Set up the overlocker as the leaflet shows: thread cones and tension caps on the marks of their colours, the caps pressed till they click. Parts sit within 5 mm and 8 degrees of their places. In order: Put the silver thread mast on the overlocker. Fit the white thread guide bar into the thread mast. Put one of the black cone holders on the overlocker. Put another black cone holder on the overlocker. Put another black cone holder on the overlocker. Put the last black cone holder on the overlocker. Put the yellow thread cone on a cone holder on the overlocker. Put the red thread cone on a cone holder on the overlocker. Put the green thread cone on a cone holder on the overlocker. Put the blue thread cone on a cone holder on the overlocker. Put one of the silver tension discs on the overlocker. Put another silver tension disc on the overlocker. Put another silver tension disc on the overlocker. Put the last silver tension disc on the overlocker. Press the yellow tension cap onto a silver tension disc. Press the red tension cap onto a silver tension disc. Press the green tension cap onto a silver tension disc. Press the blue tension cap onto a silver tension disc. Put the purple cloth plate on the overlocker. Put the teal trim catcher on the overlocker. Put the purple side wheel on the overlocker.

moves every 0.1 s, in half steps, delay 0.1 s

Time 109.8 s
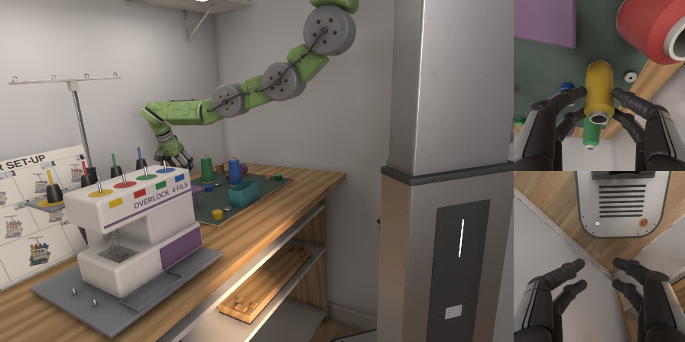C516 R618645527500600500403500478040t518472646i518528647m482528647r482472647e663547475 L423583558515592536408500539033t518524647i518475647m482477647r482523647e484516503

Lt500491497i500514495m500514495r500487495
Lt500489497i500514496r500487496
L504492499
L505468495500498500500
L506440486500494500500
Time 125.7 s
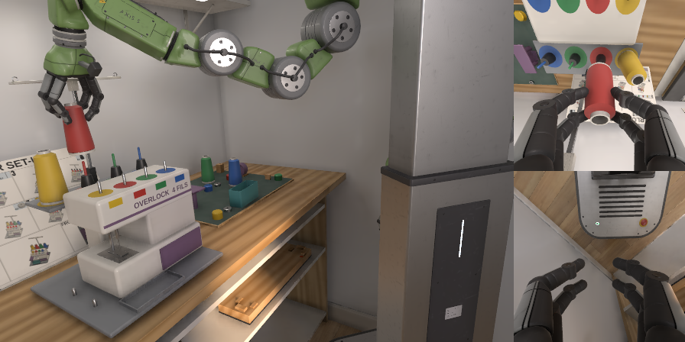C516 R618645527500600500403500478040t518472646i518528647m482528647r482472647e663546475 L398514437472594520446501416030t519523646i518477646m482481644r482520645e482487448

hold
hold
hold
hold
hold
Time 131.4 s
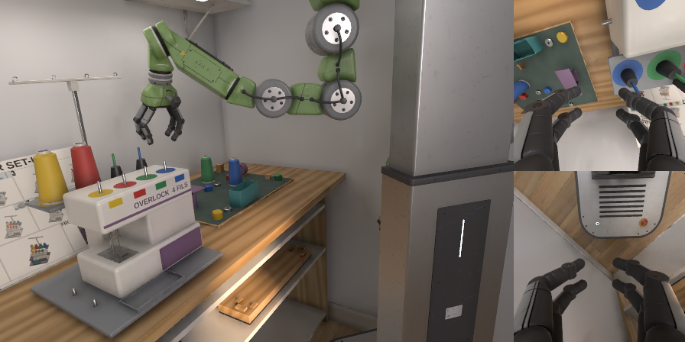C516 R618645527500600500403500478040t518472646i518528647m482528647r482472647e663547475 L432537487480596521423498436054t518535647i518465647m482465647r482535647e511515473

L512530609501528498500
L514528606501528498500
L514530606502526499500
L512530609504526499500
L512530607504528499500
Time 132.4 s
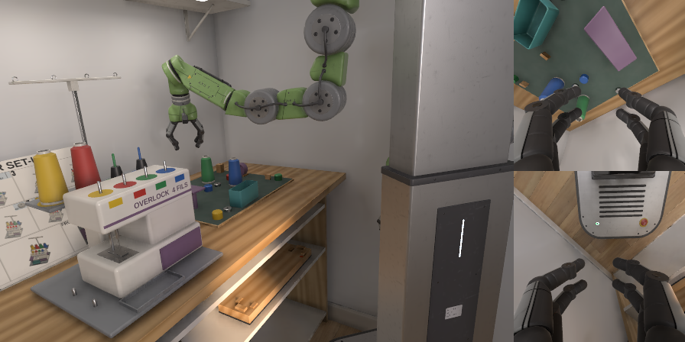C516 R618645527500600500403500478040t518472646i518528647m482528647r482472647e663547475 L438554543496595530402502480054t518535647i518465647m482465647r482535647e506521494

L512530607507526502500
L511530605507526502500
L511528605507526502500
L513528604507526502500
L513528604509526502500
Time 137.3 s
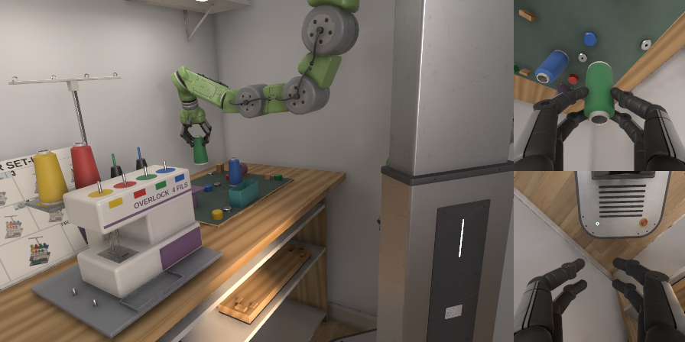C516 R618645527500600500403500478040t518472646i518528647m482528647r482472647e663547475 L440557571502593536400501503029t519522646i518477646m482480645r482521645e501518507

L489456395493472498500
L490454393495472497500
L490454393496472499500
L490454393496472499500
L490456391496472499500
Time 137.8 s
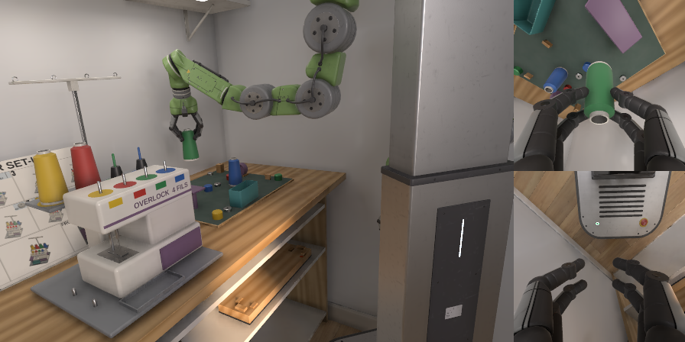C516 R618646527500600500403500478040t518472646i518528647m482528647r482472647e663547475 L437546544494595532402501478029t519522646i518477646m482480645r482520645e504517494

L488454391496472499500
L488456393498472499500
L490454393498472499500
L490456391498472499500
L490454393498470501500
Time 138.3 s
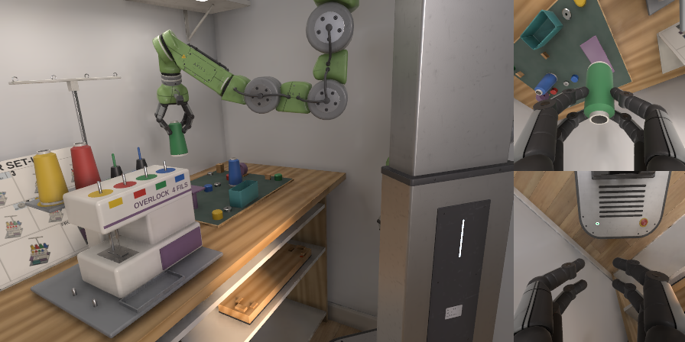C516 R618645527500600500403500478040t518472646i518528647m482528647r482472647e663547475 L433534514486595527412501453029t519522646i518477646m482480645r482520645e507510481

L490454393499470502500e500480463
L490454393499472502500e494484464
L488456393501472502500
L489454395501472502500
L491456395501472502500
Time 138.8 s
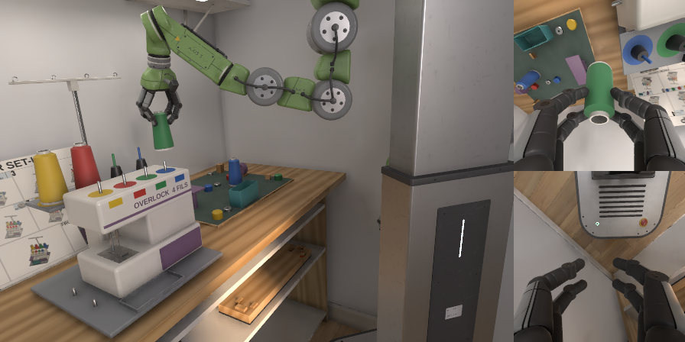C516 R618645527500600500403500478040t518472646i518528647m482528647r482472647e663547475 L429523487478595523427500432029t519522646i518477646m482480645r482520645e507504472

L491454395501472502500
L482458399501474502500
L463464407501478504500
L442476421501484502500
Re500502500 L425488440501492502500e437470468
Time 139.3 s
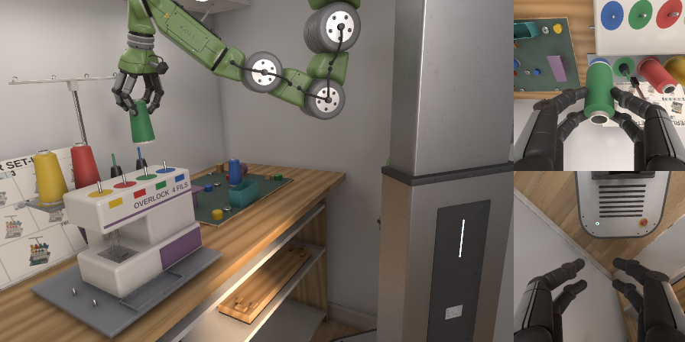C516 R619645527500600500403500478040t518472646i518528647m482528647r482472647e663547475 L422513461472594519444501417029t519522646i518477646m482480645r482520645e500496461

L429498462e444476479
L453508480e466494489
L479510491e484508496
L496508499e496512501
hold
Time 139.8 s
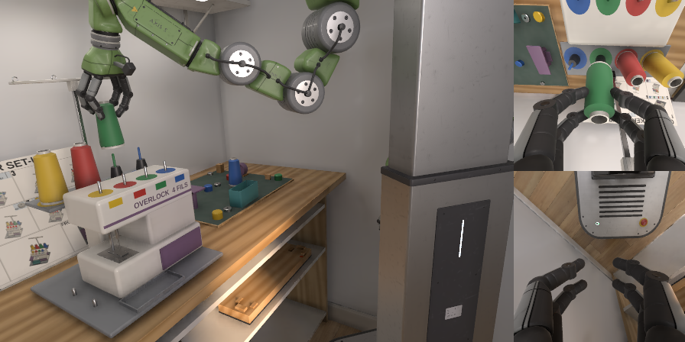C516 R618645527500600500403500478040t518472646i518528647m482528647r482472647e663547475 L409514453472594519445501416029t519522646i518477646m482480645r482520645e492492458

hold
hold
hold
hold
hold
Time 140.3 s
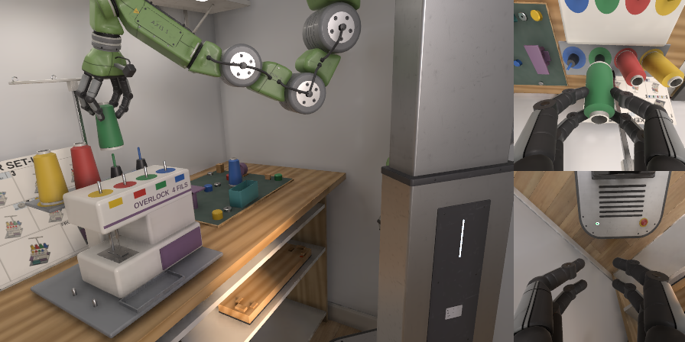C516 R618645527500600500403500478040t518472646i518528647m482528647r482472647e663547475 L409514453471594519446500416029t519522646i518477646m482480645r482520645e492493458

L505498503
hold
hold
hold
L504504499499500502500
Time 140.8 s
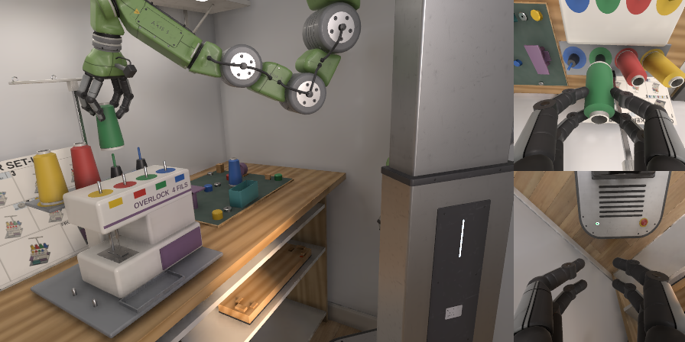C516 R618645527500600500403500478040t518472646i518528647m482528647r482472647e663547475 L409515454471594519446500416029t519522646i518477646m482480645r482520645e492494458

L506512500499500504500
L506516500
L504516501
L502518499
L502524499
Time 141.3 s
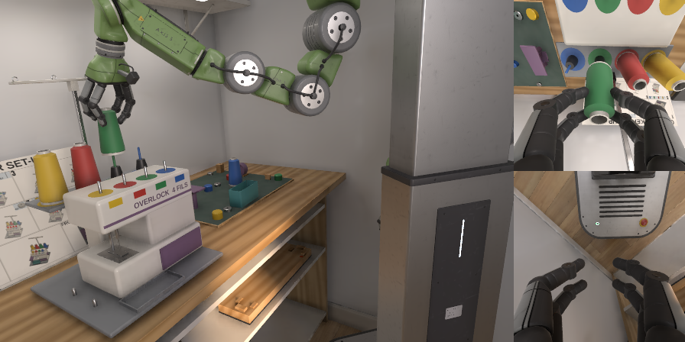C516 R618645527500600500403500478040t518472646i518528647m482528647r482472647e663547475 L409519453470593519446499416029t519522646i518477646m482480645r482520645e494498458

L502536501
L504548501
L502552501
L502552499
L502544499i501521492m501517494r501482493
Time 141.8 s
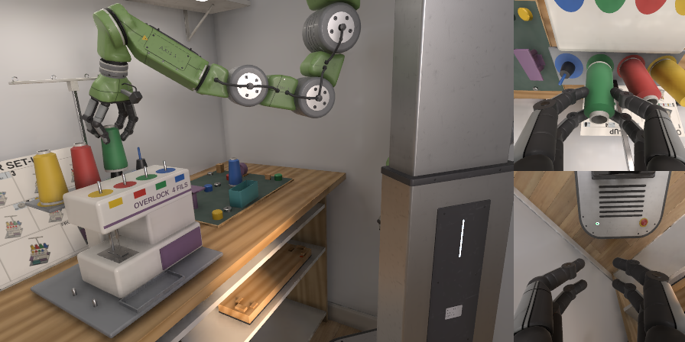C516 R618645527500600500403500478040t518472646i518528647m482528647r482472647e663547475 L409531453470593519445499416029t519522646i518477646m482480645r482520645e495507459

L504532501i501521492m501517494r501482493
L504514501i501521492m501517494r501482493
Li501521492m501517494r501482493
Lt499486495i501521492m501517494r501483494
L502500499i501521492m501517494r501483494
Li501521492m501517494r501483494
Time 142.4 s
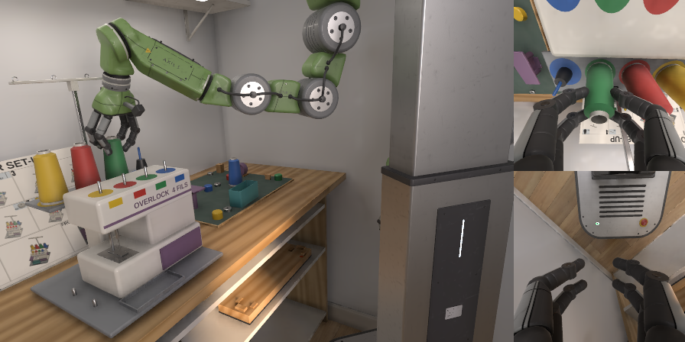C516 R618645527500600500403500478040t518472646i518528647m482528647r482472647e663547475 L409535453469593519446499416029t518522646i518477646m482480645r482520645e496510459

Lt500489497i501516495m501513496r501487496
Lt500496499i500506499m500505499r500495499
Lt500501500i500499500m500499500r500501500
Lt500501500i500499500m500499500r500501500
Lt500502500i500498500m500498500r500501500
L502500501t500502500i500498500m500498500r500501500
Lt500506500i500494500m500493500r500506500
Lt500509500i500491500m500489500r500512500
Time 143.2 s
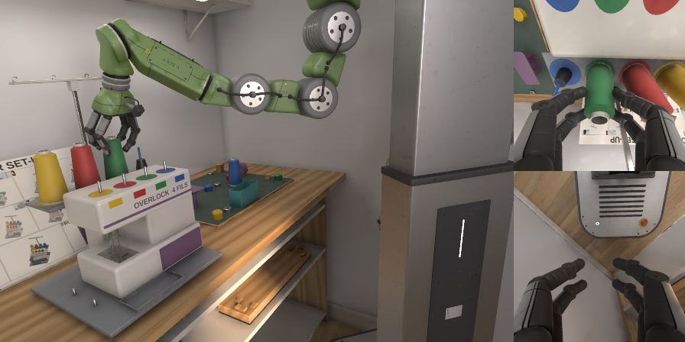C516 R618645527500600500403500478040t518472646i518528647m482528647r482472647e663547475 L409536453470593519446499416038t518527646i518473646m482475646r482525646e496510459

Li500492500m500490501r500513501
Lr500507501
hold
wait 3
L502494501
L507470502
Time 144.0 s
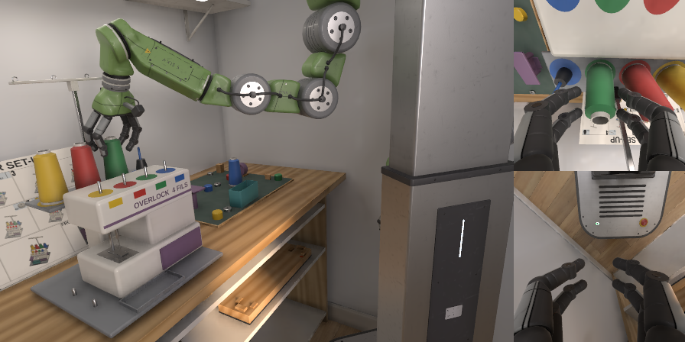C516 R618645527500600500403500478040t518472646i518528647m482528647r482472647e663547475 L409536453470593519446499416053t518534646i518466646m482466646r482535647e496510459

L516448506
L547450520
L580470540500502500500
L590494562499510498500
Re500498500 L583510580496520495500e556528536
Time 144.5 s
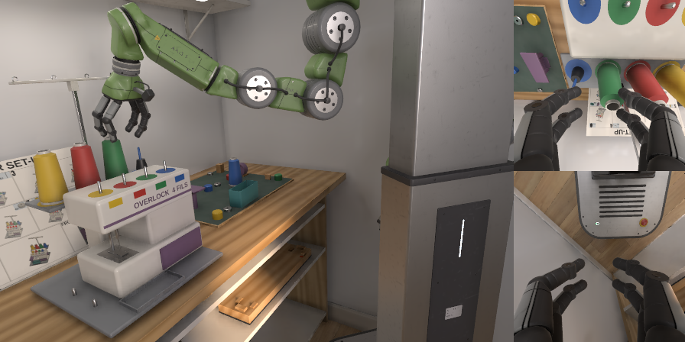C516 R618645526500600500403500478040t518472646i518528647m482528647r482472647e663547475 L418527457469593518445498416053t518534646i518466646m482466646r482535647e503507462

Re500496500 L566526591494530493500e533536536
L547536599494538493500e524530535
Re500498500 L539540601495540491500e521520536
L540538603496542493500
L544536602498542494500
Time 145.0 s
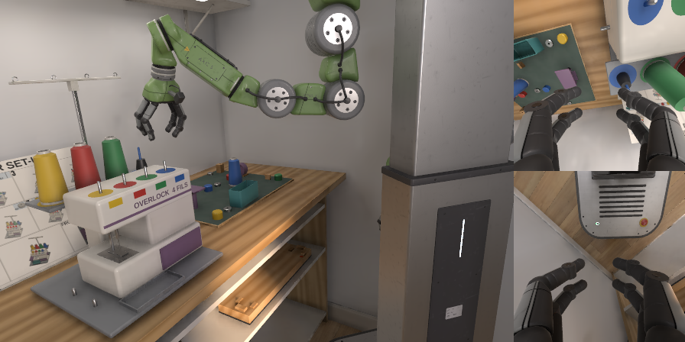C516 R618645527500600500403500478040t518472646i518528647m482528647r482472647e663547475 L434533480477595521426497433053t518534646i518466646m482466646r482535647e513515471

L544536604498542494500
L544536602498540494500
L544536602499540496500
L541536601501540496500
L541536601503542495500
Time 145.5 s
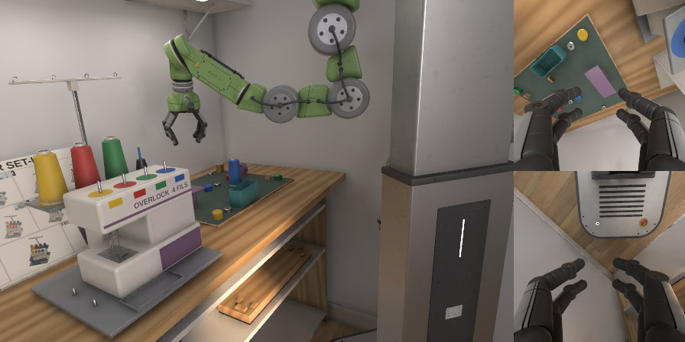C516 R619645527500600500403500478040t518472646i518528647m482528647r482472647e663547475 L446544510491597524405499467053t518534646i518466646m482466646r482535647e518520481

L541536601503540497500
L544536602506540498500e506512529
L543536600506540498500e506506529
Re500496500 L541534599506540498500e499512532
L541536601508540498500
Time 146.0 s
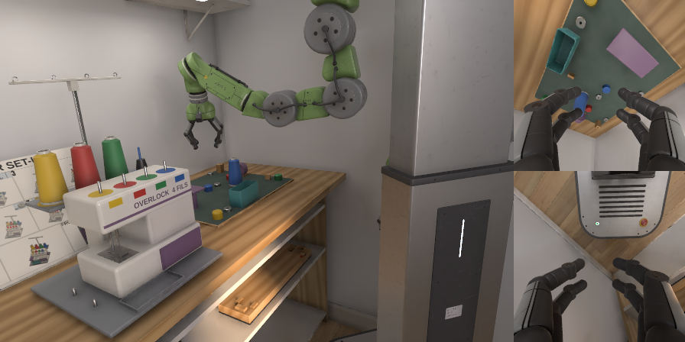C516 R619646527500600500403500478040t518472646i518528647m482528647r482472647e663546476 L457554536503596528400502503053t518534646i518466646m482466646r482535647e519523489

L541534601510540499500
L541536601510538499500
L541536601510538499500
L540534597510538499500
L538532589511536501500
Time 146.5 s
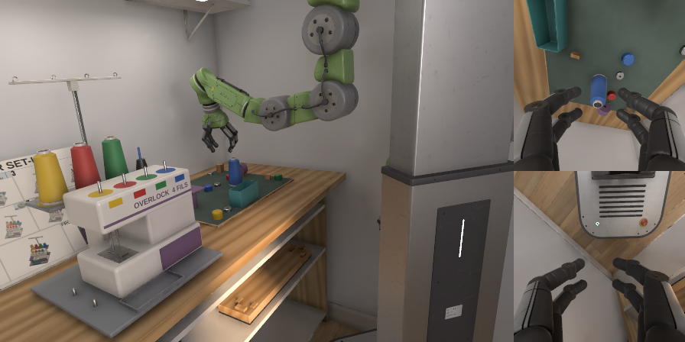C516 R618645527500600500403500478040t518472646i518528647m482528647r482472647e663546476 L467563560514594530406503535053t518534646i518466646m482466646r482535647e517527497

L529530566511526501500
L518526543508516500500
L507518519
L504510505502502501500
L501506498
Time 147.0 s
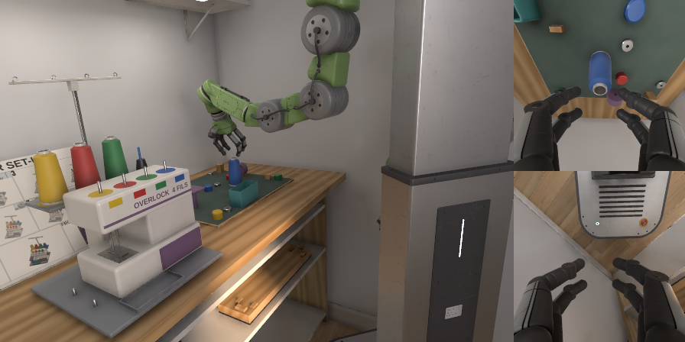C516 R618646527500600500403500478040t518472646i518528647m482528647r482472647e663546475 L473571576521592532416501554053t518534646i518466646m482466646r482535647e516530505

hold
hold
hold
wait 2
L501496496
hold
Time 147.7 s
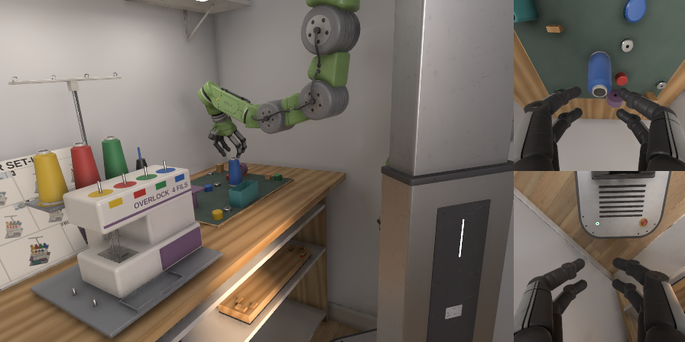C516 R618646527500600500403500478040t518472646i518528647m482528647r482472647e663546475 L473571576521592533416500554053t518534646i518466646m482466646r482535647e516530504

hold
hold
L502516499
L502534499
L502544499
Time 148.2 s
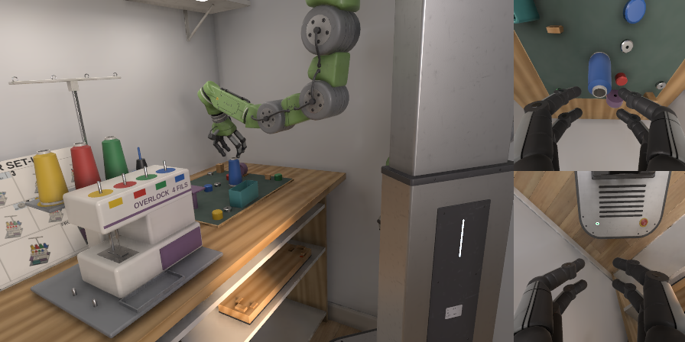C516 R618645527500600500403500478040t518472646i518528647m482528647r482472647e663546476 L473572576521592533416500554053t518534646i518466646m482466646r482535647e516531504

L501542498502500499500
L501534498
L501524498
L502512499
hold
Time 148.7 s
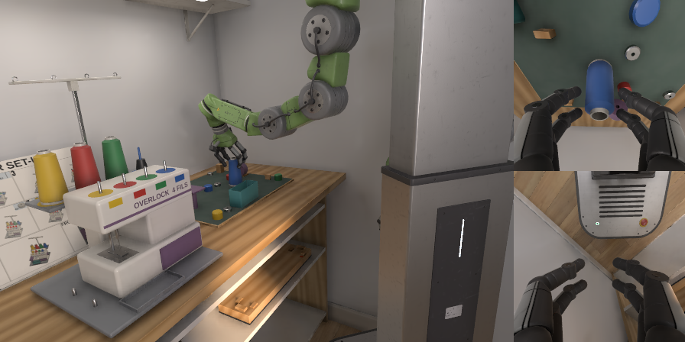C516 R618645527500600500403500478040t518472646i518528647m482528647r482472647e663546475 L473583576522592533416500554053t518534646i518466646m482466646r482535647e516535503

hold
hold
Lt500495500i500505500m500505500r500494500
Lt500489500i500511500m500511500r500489500
Lt500489500i500512500m500512500r500488500
Lt500490500i500511500m500511500r500488500
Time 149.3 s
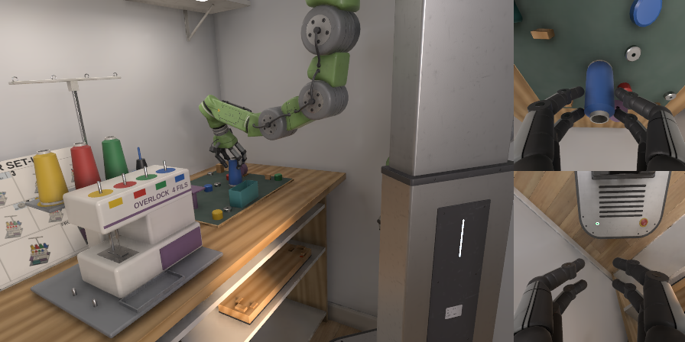C516 R618645527500600500403500478040t518472646i518528647m482528647r482472647e663546475 L473583576521592533416500554036t518526646i518474646m482474647r482526647e516535503

Lt500498500i500505499m500504499r500495499
Lt500495498i500509497m500508497r500492497
L500484494t500492496i500513495m500511495r500489495
L497458488498496501500t500491496i500514495r500488495
L487438468496488501500t500491497i500514495m500510497
